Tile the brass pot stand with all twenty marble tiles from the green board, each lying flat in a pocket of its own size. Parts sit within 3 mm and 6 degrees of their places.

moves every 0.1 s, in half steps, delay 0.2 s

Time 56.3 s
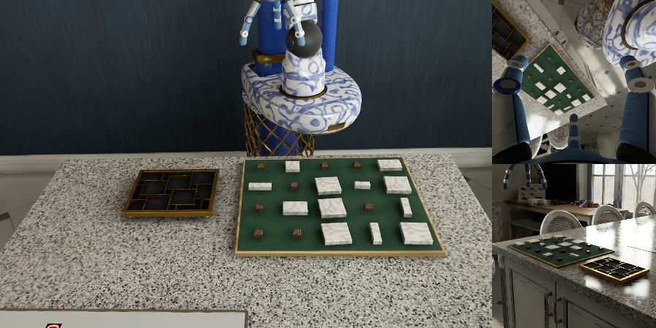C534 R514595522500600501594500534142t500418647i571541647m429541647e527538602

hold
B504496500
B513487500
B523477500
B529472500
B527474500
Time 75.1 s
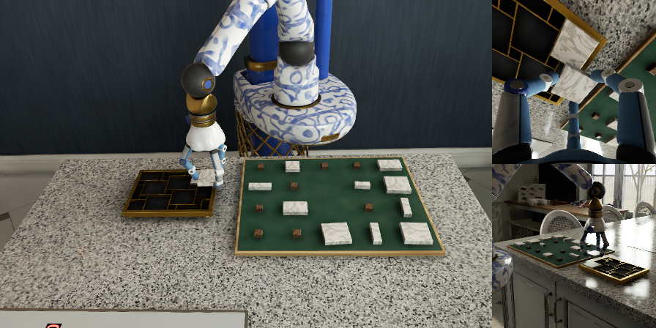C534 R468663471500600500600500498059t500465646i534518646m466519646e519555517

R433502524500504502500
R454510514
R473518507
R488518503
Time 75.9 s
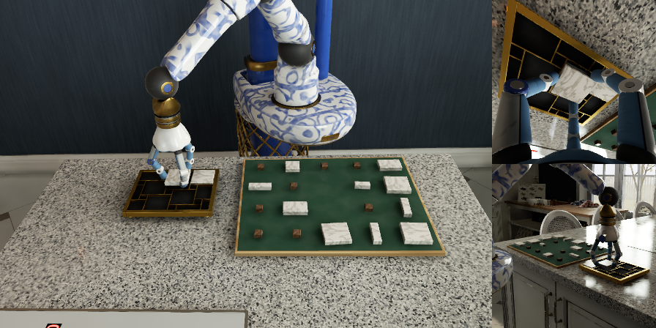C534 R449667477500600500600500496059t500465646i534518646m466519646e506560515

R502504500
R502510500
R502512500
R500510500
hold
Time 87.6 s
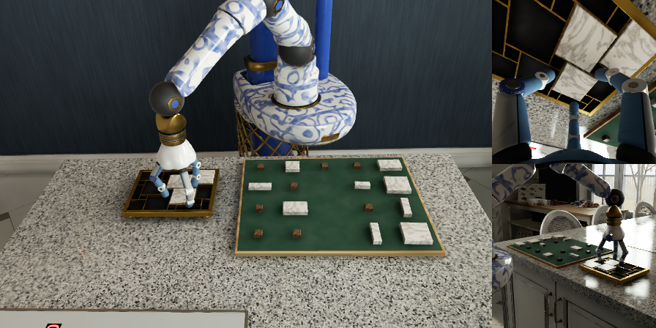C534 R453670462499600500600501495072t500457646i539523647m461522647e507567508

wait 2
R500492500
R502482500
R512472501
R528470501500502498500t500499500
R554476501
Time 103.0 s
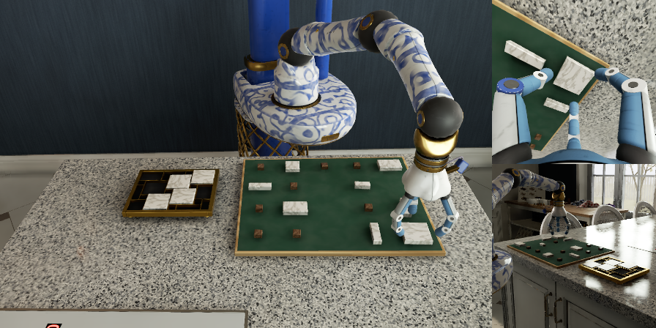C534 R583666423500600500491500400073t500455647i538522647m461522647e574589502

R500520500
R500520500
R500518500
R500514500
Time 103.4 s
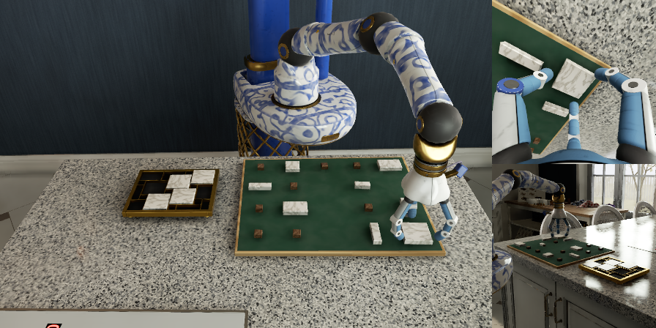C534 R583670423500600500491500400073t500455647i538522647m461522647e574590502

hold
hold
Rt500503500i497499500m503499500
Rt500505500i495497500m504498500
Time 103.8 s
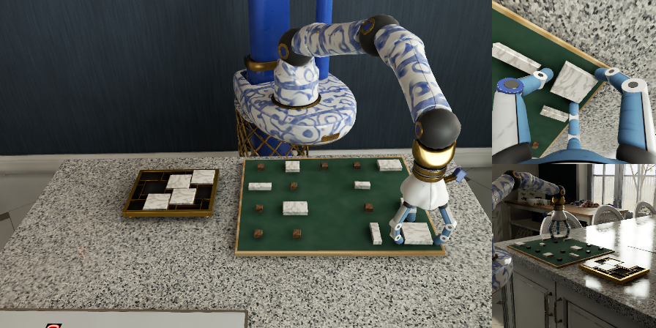C534 R583672423500600500491500400073t500455647i538522647m461522647e574591502

Rt500505500m504497500
Rt500505500i499500500m504497500
Rt500505500i501501500m501500500
Rt500505500
Rt500502499i497498499m503499499
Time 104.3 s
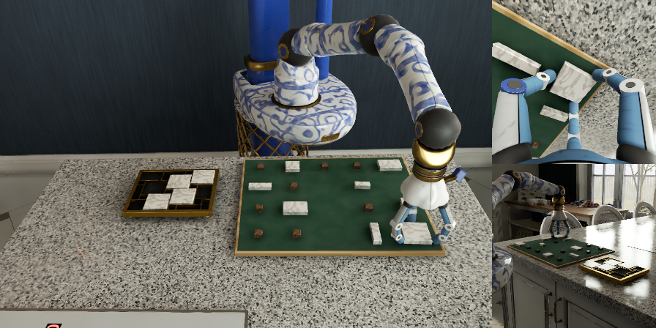C534 R583672423500600500491500400064t500461647i535520647m464520647e574591502

Rt500504499i491495498m509495498
Rt500508497i485492496m515491496
Rt500510497i484492496m516491496
Rm515492496
hold
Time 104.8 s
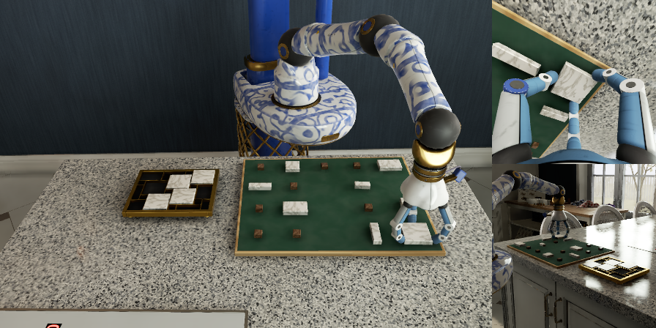C534 R583672423500600500491500400060t500464646i535519646m466519646e574591502

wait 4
R500498500
hold
hold
R500490502i485494496
R498480502
R487472505
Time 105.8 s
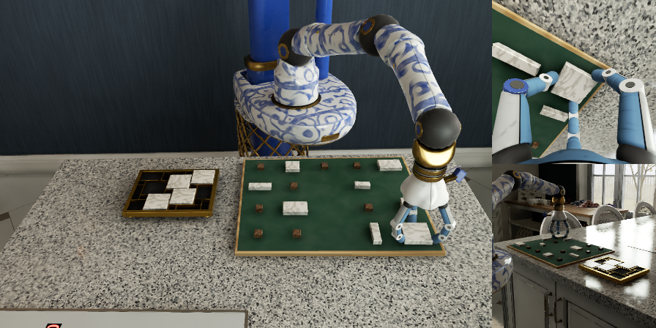C534 R583672423500600500491500400059t500465646i534519646m466518646e574591502

R473466507e499476510
R450466517
R427468525
R407480531
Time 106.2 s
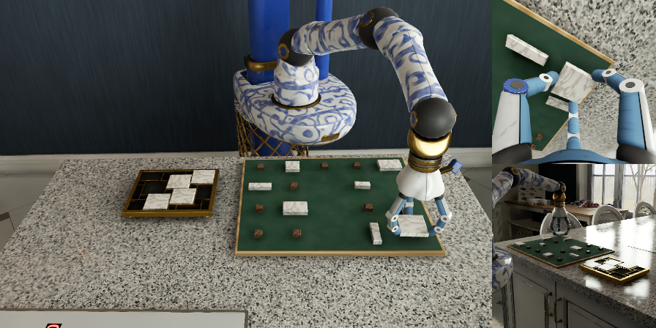C534 R579666424500600499491499400059t500465646i534519646m466518646e574587503

R394492536502498500500
R390498537
R388498537
R388498537e469470507
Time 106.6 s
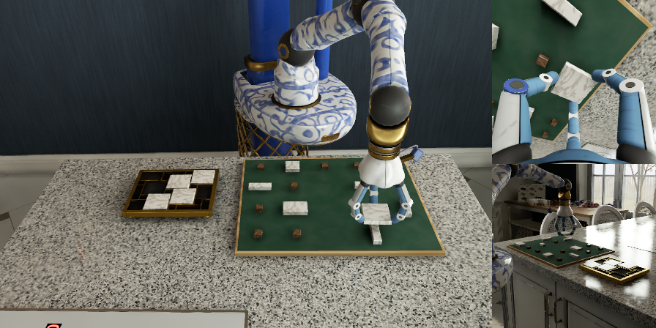C534 R560663431501600500492500400059t500465646i534519646m466518646e570576507

R388500535500500502500
R388500537i485495496m516494496
R386498537
R388498537
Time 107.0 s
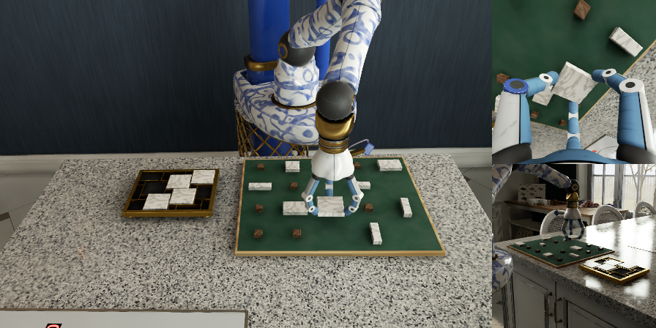C534 R536663438501600500492500400059t500465646i534519646m466518646e563569509

R388498537
R388500537500498502500e452492493
R388498537e453494491
R390498537
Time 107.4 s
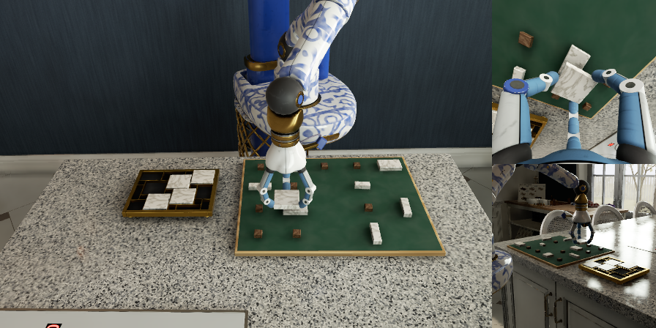C534 R513663446501600500493500400059t500465646i534520646m466518646e552564509

R388498537
R388500537
R388500537
R388498537
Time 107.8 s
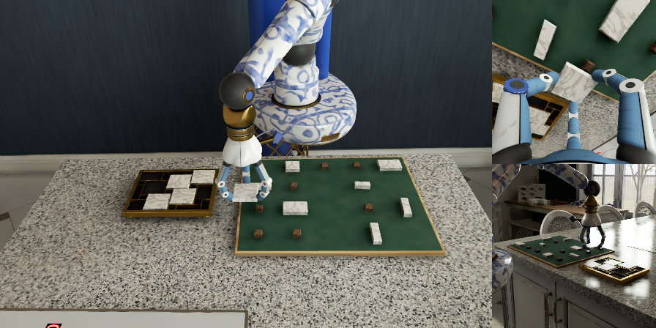C534 R489663454500600500493500400059t500465646i534520646m466518646e541563507

R388498537500498500500e437516490
R390498537
R390500537
R388498537500500502500
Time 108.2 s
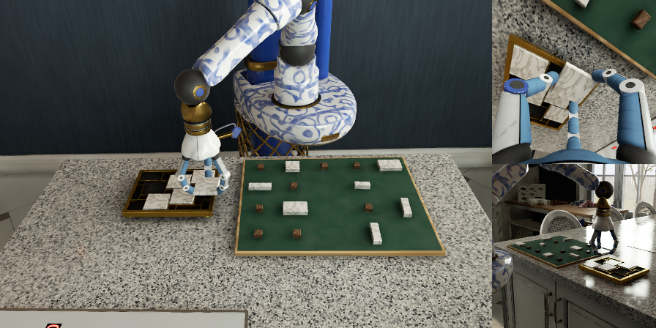C534 R466663462501600500494500400059t500465646i534520646m466518646e527565505

R390498537
R407502531
R427506525
R450512517t500507498m517494495
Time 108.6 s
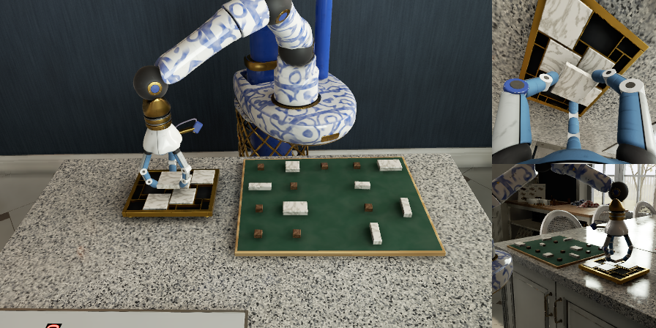C534 R443663469501600500494500400059t500465646i534520646m466518646e511570505

R471518511
R487516505
R496510500
R500504498
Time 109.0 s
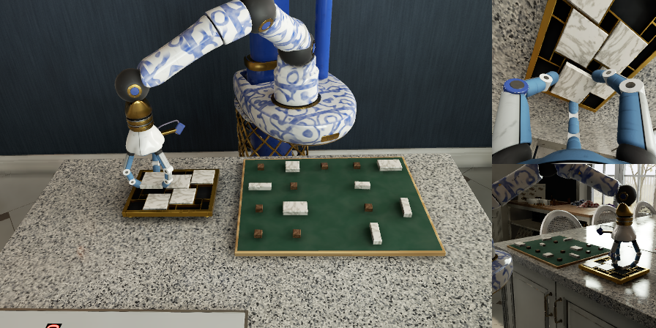C534 R434666472501600500494500400059t500465646i534520646m466518646e502574505

hold
hold
hold
R502506502500498502500
R502512504
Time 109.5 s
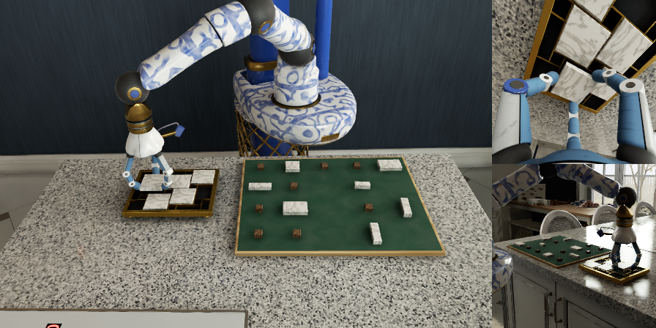C534 R434667472500600500494500400059t500465646i534520646m466518646e502575505

R502512502
R500510500
hold
hold
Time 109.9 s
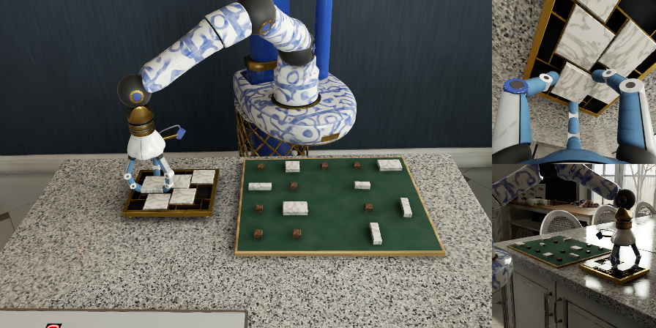C534 R434669473500600500495500400059t500465646i534520646m466518646e502575504

Rt499507499m516495496
hold
Rt500505499i489496498m512496497
Rt500502499i496499499m504499499
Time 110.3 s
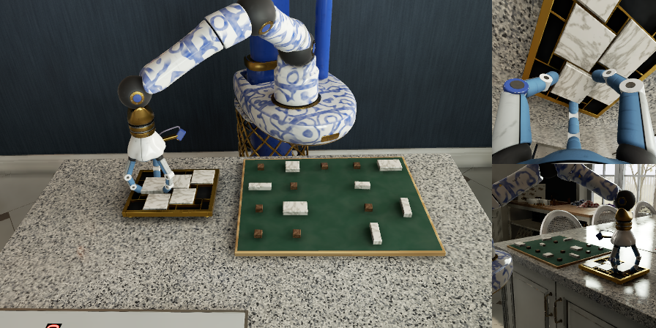C534 R434670473500600500495500400059t500465646i534520646m466519646e502575504

Rt500500499i501500500m499500500
Rt500499500i501501500m499500500
Rt500498500i501501500m499501500
Rt500497500i502501500m499501500
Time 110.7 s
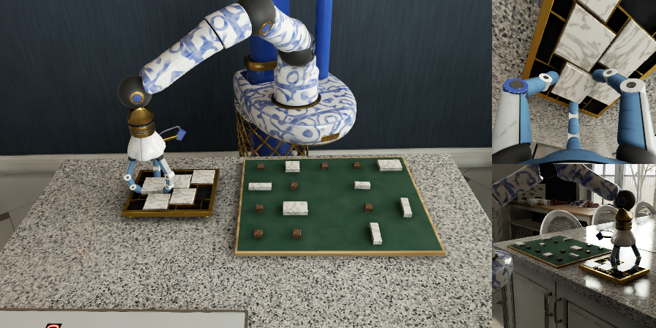C534 R434670473500600500495500400062t500464646i535520646m465519646e502575504

Rt500493500i504503500m496503500
hold
Rt500495500i502501500m498502500
Rt500497501i500499500
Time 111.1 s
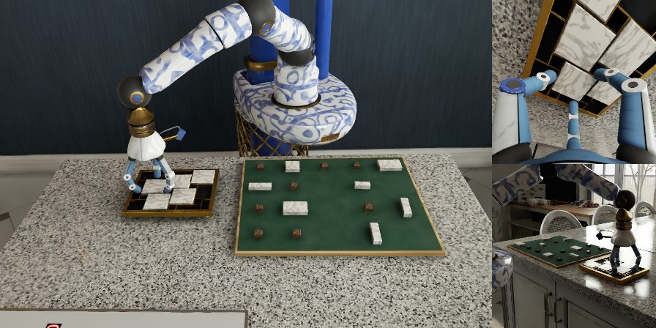C534 R434670473500600500495500400069t500460646i538522646m463521646e502575504

Ri499499500
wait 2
R500494502
R500486502
R500482500
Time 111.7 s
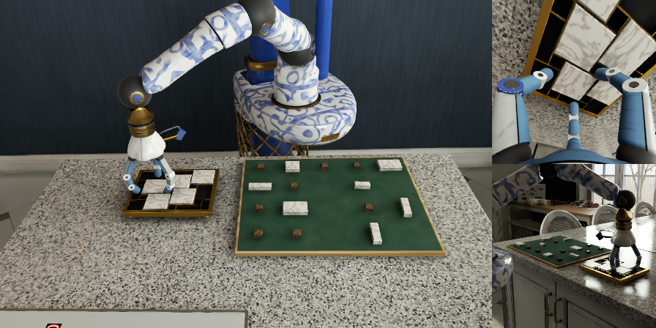C534 R434670473500600500495500400073t500455647i539522646m461522646e502575504

R500480500
R500484500
R500488500
Re502504496
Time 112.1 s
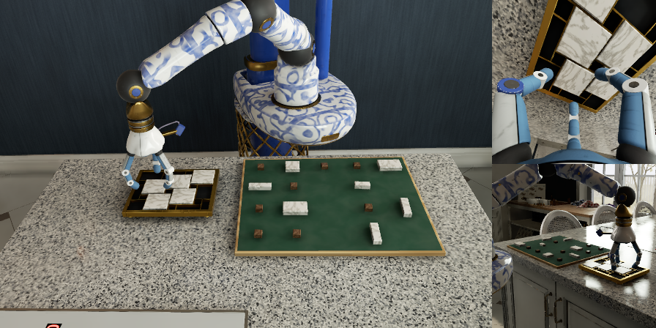C534 R434666473500600500495500400073t500455647i539522646m461522646e503574505

hold
hold
hold
Rt500498501i502501501m498501501
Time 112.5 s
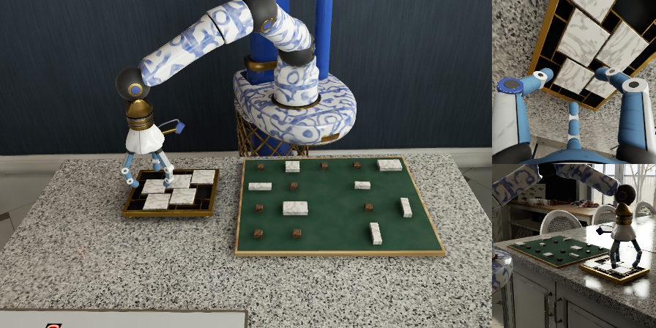C534 R434665473500600500495500400073t500455647i539522646m461522646e503574505

Rt500489503i509506503m491506503
Rt500477503i521512503m479512503
Rt500472500i527516500m473516500
Rt500476498i524514497m477514497
Rt500485497
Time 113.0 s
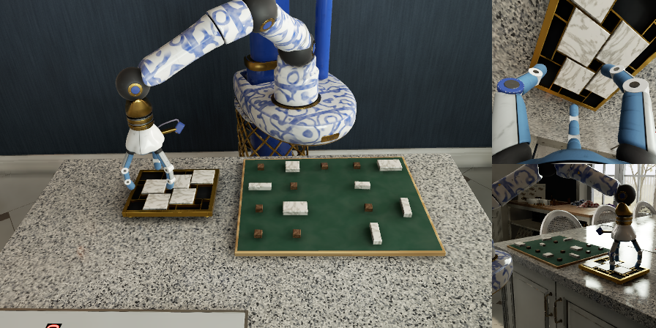C534 R434665473500600500495500400105t500439650i552530650m448530650e503574505

Rt500490498
Ri502501499
Rt500498499m499500500
R506496501500502500500t500512500i495497500m505497500
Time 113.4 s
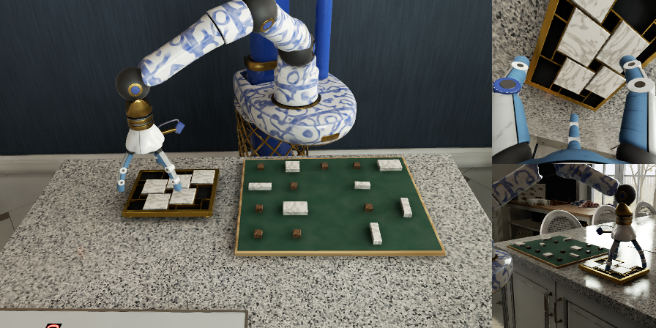C534 R434665473500600500495500400142t500418647i571541647m430541647e503574505

R518488502500506500500t500513500i490494500m510494500
R540486504500514500500t500511500i490494500m510494500
R566490506500522498500t500507499i491495499m509494499
R588498507500528498500t500506500i490495500m509494500
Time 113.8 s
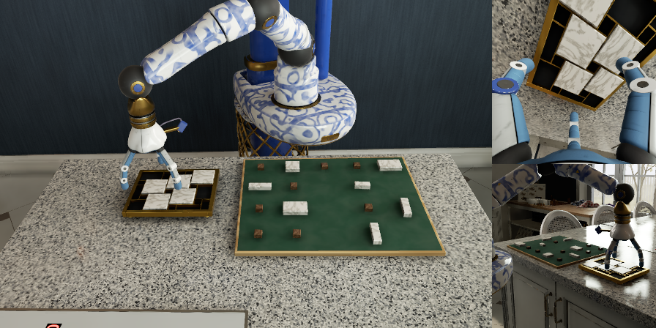C534 R436663473499600500492500400129t500428647i564537647m437537647e505573505

R604500508500532498500t500505500i490494500m510494500e584462508
R614500509502532498500t500506500i489494500m511494500
R617500511502530498500t500507500i490494500m510494500
R615500511502530498500t500507500i490494500m510494500
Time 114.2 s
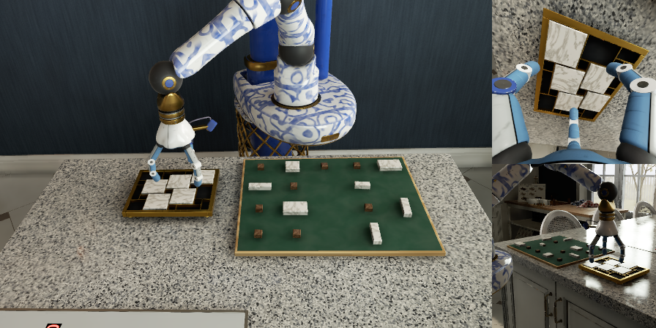C534 R455663475500600499471499404107t500435647i552530647m448530647e518565507

R615500511502532498500t500508500i490494499m510494498e584472528
R617500511502532498500t500508500i490494495m511494495e583478530
R617500511502532498500t500509500i490494491m511494491e581480536
R615500511502532498500t500509500i490494488m507497493e577482540
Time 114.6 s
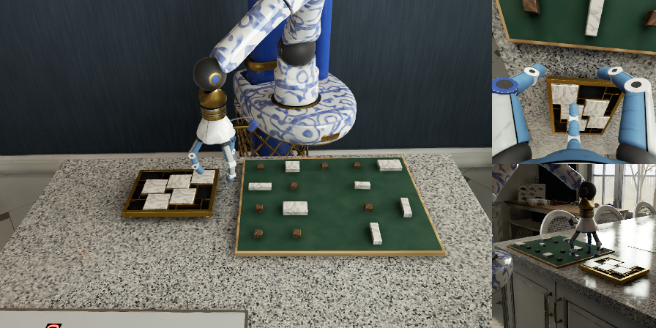C534 R479663477500600499451499413082t500445647i540523646m460523646e536557512

R616500509502530498500t500510497i496497494m504498494e574484543
R616500509502530498500t500511492i497498495m503498494e570488545
R617500511502530498500t500512488e570492549
R617500511502532498500t500509493i497499498m501499499e567496551
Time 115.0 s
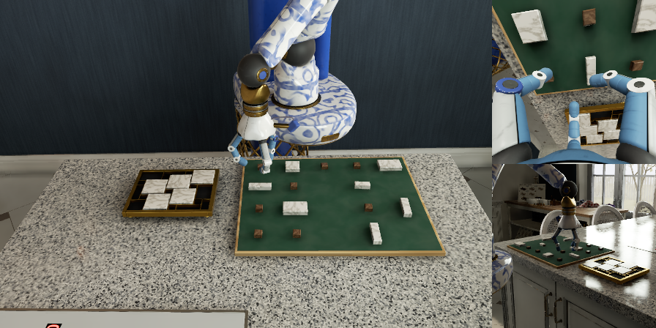C534 R503663480499600500432499426059t500456645i530517635m470518637e552553521

R615500511500532498500t500504501i494497498m505497498e565500551
R615500511500532498500t500499501i500501500m500500499
R615500511502530498500t500501496i501500500m500500499
R615500511502530498500t500501496i503501501
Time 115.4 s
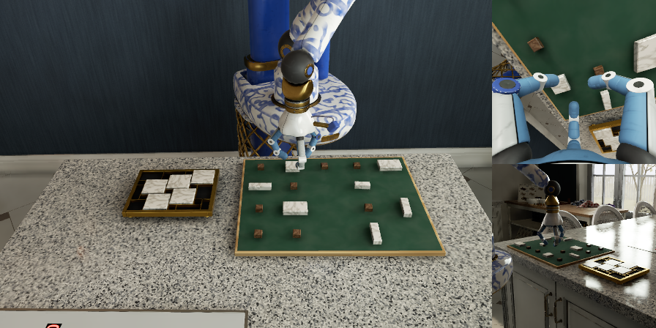C534 R527663482499600500417499444047t500466639i526515633m473515633e567552532

R615500511500532498500t500501496e559518554
R615500511500532498500t500500499e559522554
R617500513500530498500e555526554
R615504511502530498500
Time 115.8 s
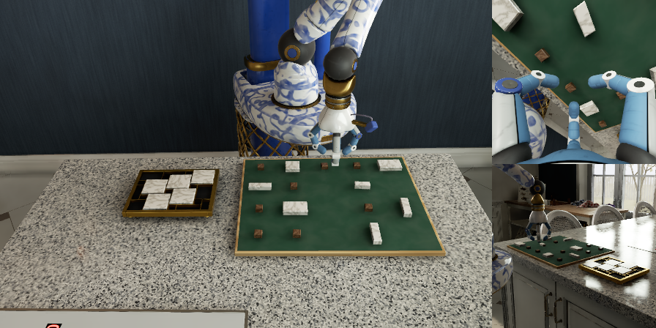C534 R552663484499600500407499464048t500467634i528516634m472516633e580554544

R615508511502532498500
R605514510500532498500
R585524510500532498500
R562528506500526498500
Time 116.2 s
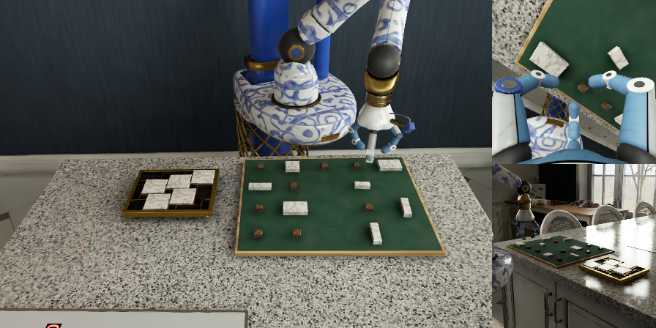C534 R576664487499600500401499486049t500467634i528516634m472516633e591561555

R540528502500518498500e524528504
R522520502500510498500e516520502
hold
hold
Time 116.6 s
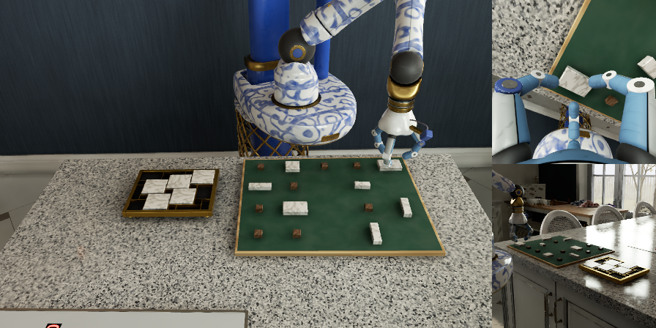C534 R588669488500600500400500503049t500467634i528516634m472516633e598567558

hold
R500500498
R500502496500502500500
R498506496
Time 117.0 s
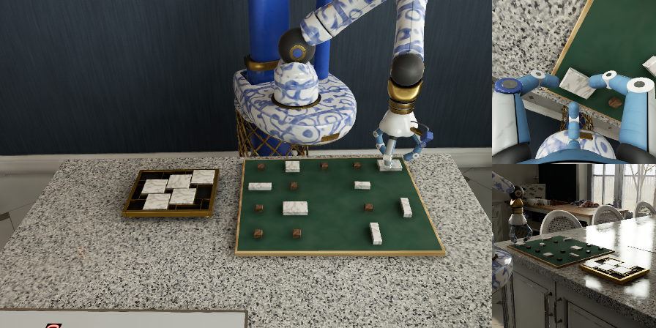C534 R588670488500600500400500504049t500467634i528516634m472516633e599568559

R498510498
R500512498
R500512500
R500510500
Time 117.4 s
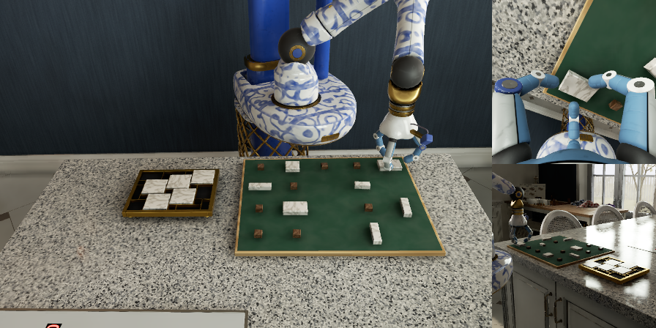C534 R588672488500600500400500505049t500467634i528516634m472516633e599569558

R500506500
hold
hold
Rt500503499i498499499m502499500
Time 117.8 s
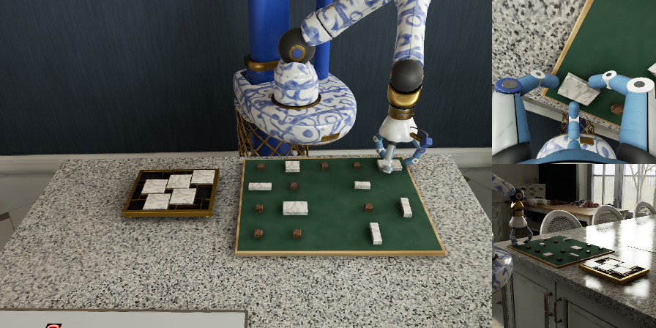C534 R588673487500600500400500505049t500467634i528516634m472516633e600570557

Rt500505499i496498499m504498500
hold
Ri496498500m505497500
Ri495498500m505497500
Rt500506500i499500500m501500500
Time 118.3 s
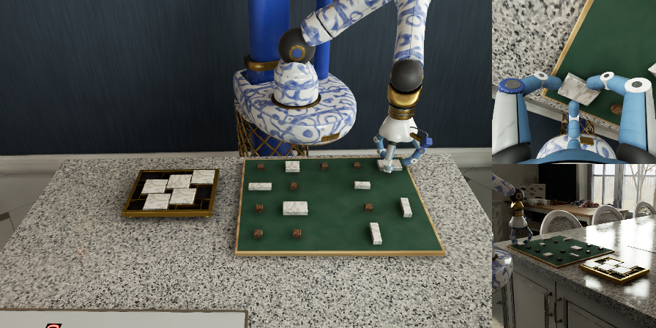C534 R588673487500600500400500505041t500472633i525514633m476514633e600570557

hold
R500502500
Rt500499499i498499498m503499498
Rt500500498i494496497m506496497
Rt500503497i490494495m510494495
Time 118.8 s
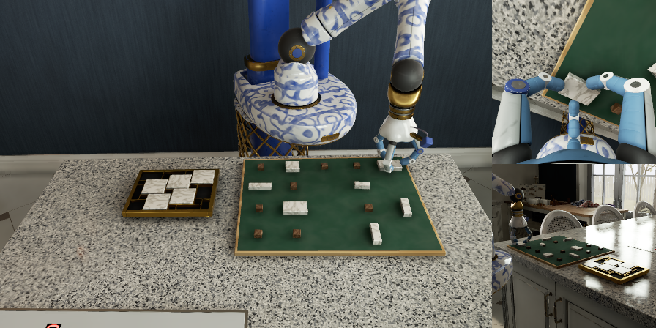C534 R588673488500600500400500505038t500476633i525514633m476514633e600570557

Rt500506497i488494494m511494494
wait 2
R500490500
R498482500500498500500
R488474499500494500500
R474470495500490500500
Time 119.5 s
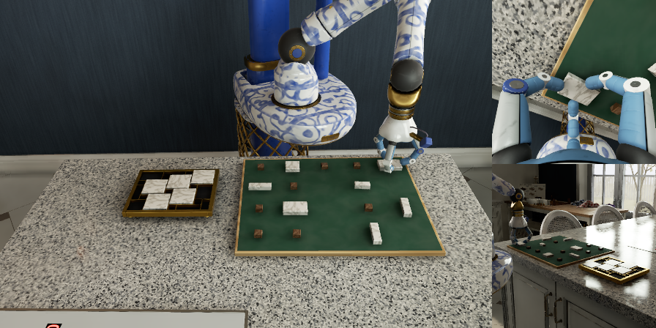C534 R588673487500600500400500505037t500476632i525513633m476512633e600570557

R451466491500480500500
R427470489500468500500i488496495m512497495
R407482485498464500500e461468466
R397492484498464500500e460474456
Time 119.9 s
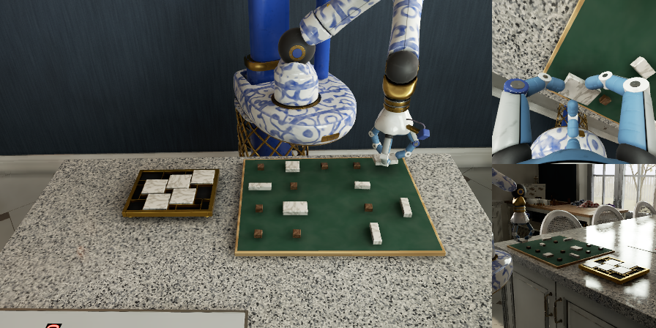C534 R583667487500600500400500496036t500476632i525513633m475512633e596565556

R393498484500464502500
R391500483500462502500
R389500483500462502500
R391498483498464502500
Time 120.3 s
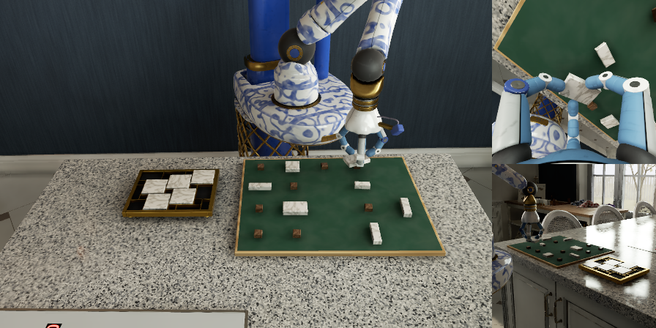C534 R563665484501600500404501470036t500477632i525513633m476512633e587558548

R391498483498464502500t500504498i488496493m513496493e447490447
R391498483500464502500
R391498483500464502500
R391500483498462502500
